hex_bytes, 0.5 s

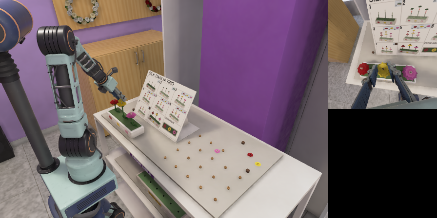R -276 610 1115, 29 84 46, 84 0 -55, 34. Base. Camera 819, -2 53 85, 100 4 0

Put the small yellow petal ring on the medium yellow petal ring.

7AB807890800800800A9F800800800
